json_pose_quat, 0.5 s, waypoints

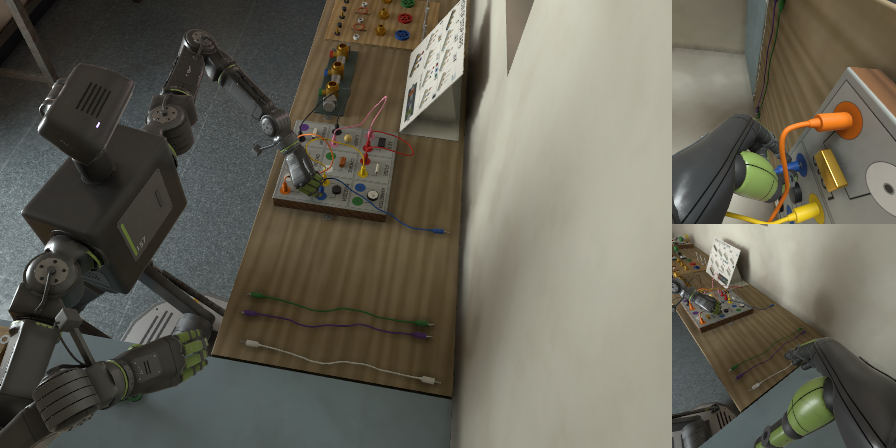R 321 -279 378, -31 38 -87, 77 64 1, 96, tips 15 -12 123, 21 106 124, 4 106 125, -13 107 122, -28 104 102. L 356 380 65, 63 23 -75, -34 94 1, 1, tips 16 -36 124, 16 -59 126, 7 -45 64, -10 -42 57, -22 -42 51. Base. Camera 698 -531 1247, -18 56 -81, 94 33 2
{"right": {"position": [0.321, -0.279, 0.378], "rotation": [0.230, -0.410, -0.875, -0.112], "gripper": 0.096, "thumb": [0.015, -0.012, 0.123], "index": [0.021, 0.106, 0.124], "middle": [0.004, 0.106, 0.125], "ring": [-0.013, 0.107, 0.122], "little": [-0.028, 0.104, 0.102]}, "left": {"position": [0.356, 0.380, 0.065], "rotation": [0.351, -0.159, 0.921, 0.066], "gripper": 0.001, "thumb": [0.016, -0.036, 0.124], "index": [0.016, -0.059, 0.126], "middle": [0.007, -0.045, 0.064], "ring": [-0.010, -0.042, 0.057], "little": [-0.022, -0.042, 0.051]}, "base": [0.000, 0.000, 0.000]}

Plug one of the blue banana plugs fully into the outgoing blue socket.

{"right": {"position": [0.322, -0.278, 0.378], "rotation": [0.230, -0.410, -0.875, -0.111]}, "left": {"position": [0.362, 0.379, 0.083], "rotation": [0.169, -0.166, 0.971, 0.031], "gripper": 0.009, "thumb": [0.015, -0.031, 0.124], "index": [0.015, -0.063, 0.125], "middle": [0.006, -0.044, 0.071], "ring": [-0.010, -0.040, 0.063], "little": [-0.021, -0.040, 0.058]}}
